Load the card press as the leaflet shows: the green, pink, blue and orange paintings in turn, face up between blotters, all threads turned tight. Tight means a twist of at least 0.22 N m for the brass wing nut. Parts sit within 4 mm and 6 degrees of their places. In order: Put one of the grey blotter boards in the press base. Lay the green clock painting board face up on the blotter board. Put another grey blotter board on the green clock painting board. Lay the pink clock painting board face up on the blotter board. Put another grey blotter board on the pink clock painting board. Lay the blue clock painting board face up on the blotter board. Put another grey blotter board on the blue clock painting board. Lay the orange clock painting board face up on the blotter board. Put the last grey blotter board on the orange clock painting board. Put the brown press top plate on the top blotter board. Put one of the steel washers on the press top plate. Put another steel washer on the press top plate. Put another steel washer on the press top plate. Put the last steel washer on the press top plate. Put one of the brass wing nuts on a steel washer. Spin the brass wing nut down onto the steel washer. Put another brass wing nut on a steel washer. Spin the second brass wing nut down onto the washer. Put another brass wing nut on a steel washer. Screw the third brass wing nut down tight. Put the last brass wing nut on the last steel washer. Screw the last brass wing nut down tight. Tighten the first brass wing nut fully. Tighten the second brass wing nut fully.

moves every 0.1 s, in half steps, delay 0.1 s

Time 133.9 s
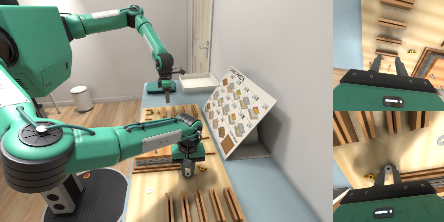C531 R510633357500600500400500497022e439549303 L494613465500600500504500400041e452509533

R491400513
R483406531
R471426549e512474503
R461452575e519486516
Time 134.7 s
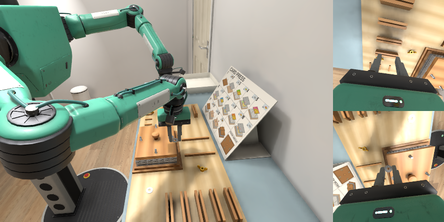C531 R499610378500600500400500497022e444542305 L494613465500600500504500400041e452509533

R439500609
R442500605
R446500599
R456500578
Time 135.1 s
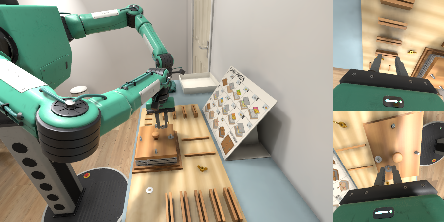C531 R485611404500600500400500497022e451548320 L494613465500600500504500400041e452509533

R466500557
R479500532
R491498513
hold
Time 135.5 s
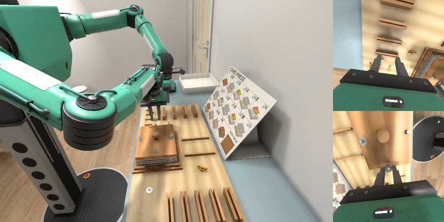C531 R480611415500600500400500497022e454550326 L494613465500600500504500400041e452509533

R498498500
hold
hold
R498504498
R496512496
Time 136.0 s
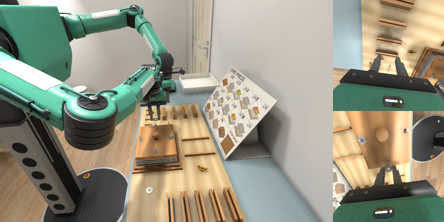C531 R479611415500600500400500497022e454550326 L494613465500600500504500400041e452509533

R497520494500500498500
R497522494e498502498
R498518496e498502498
R498512498
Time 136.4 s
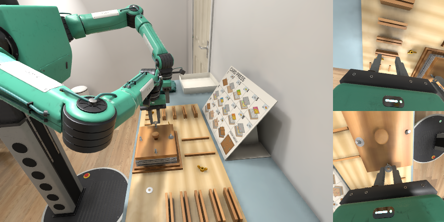C531 R479616414501600500400501497022e453551325 L494613465500600500504500400041e452509533

R498510500
R498508500
R498504500
R498502500
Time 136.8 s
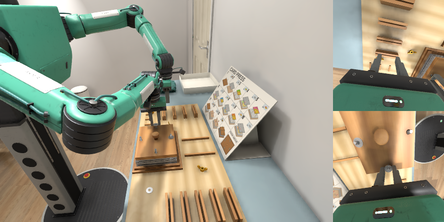C531 R479618414501600500400501497022e452552326 L494613465500600500504500400041e452509533

hold
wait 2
R498500500
R498504500
R498510500
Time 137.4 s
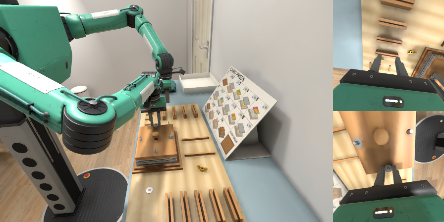C531 R479618414501600500400501497022e452553326 L494613465500600500504500400041e452509533

R498512500
R498508500
R498504500
R498502500
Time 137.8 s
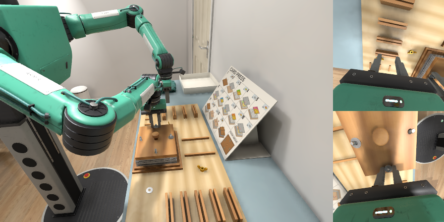C531 R479620414501600500400501497022e452554326 L494613465500600500504500400041e452509533

R498500500500500500514
hold
hold
hold
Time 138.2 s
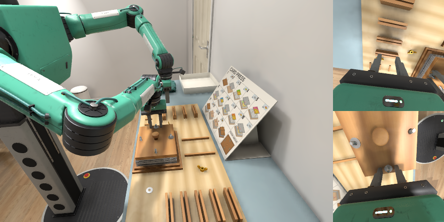C531 R479621414500600500400500497036e452554326 L494613465500600500504500400041e452509533

hold
R498496500
R498492500500500500504
R498480496
R497468490
R495460469
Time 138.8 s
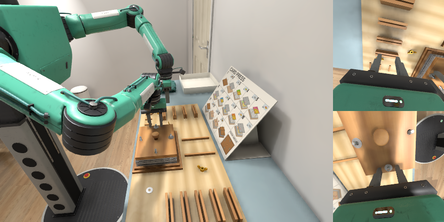C531 R479618413500600500400500497040e452553326 L494613465500600500504500400041e452509533

R495460445
R494470417
R492482395
R491492381e447470407
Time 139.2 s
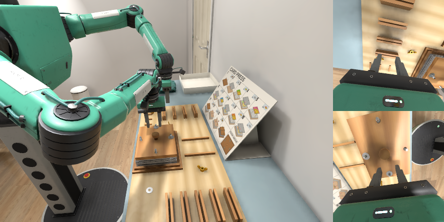C531 R478611400501600500400501497040e449548315 L494613465500600500504500400041e452509533

R492496377
R491496379
R491498379
R491502381
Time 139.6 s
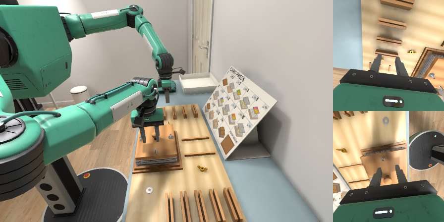C531 R477610374501600501400501497040e435543295 L494613465500600500504500400041e452509533

R491512381
R491524385
R493532385
R493538387e441480462
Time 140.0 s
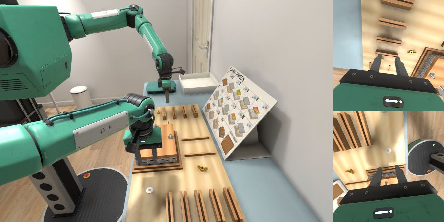C531 R475614349500600500400500497040e419538281 L494613465500600500504500400041e452509533

R493542389
R493542389
R492542391
R493536407
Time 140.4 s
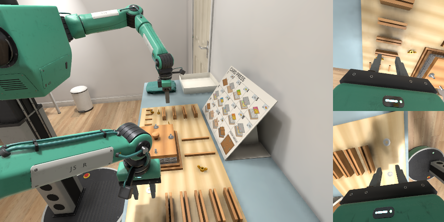C531 R474624322500600500400500497040e404534272 L494613465500600500504500400041e452509533

R495528427
R496516455
R496506478
R497500494
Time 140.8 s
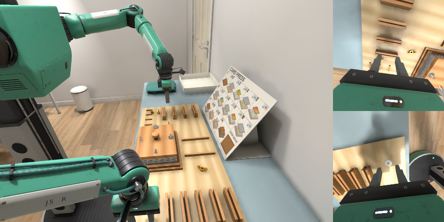C531 R473629311500600500400500497040e400533271 L494613465500600500504500400041e452509533

hold
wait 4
R500496504
hold
hold
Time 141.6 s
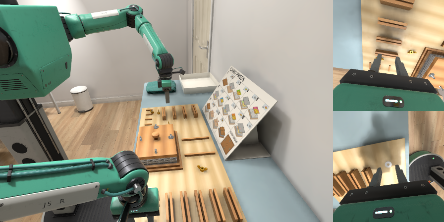C531 R473629310500600500400500497040e399533271 L494613465500600500504500400041e452509533

hold
R498504502
R498514502
R498526502
R498532500
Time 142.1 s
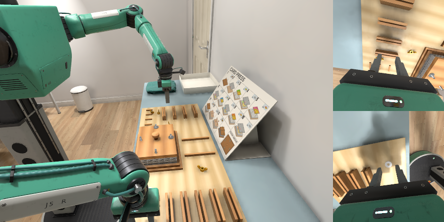C531 R473630311500600500400500497040e400534271 L494613465500600500504500400041e452509533

R498532500
R498526502
R498514502
hold
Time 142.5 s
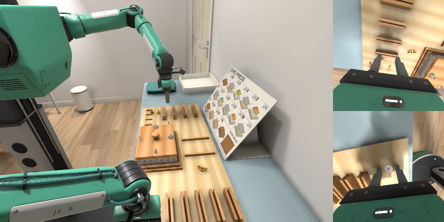C531 R473637310500600500400500497040e402537272 L494613465500600500504500400041e452509533

hold
R498502502500500500481
hold
hold
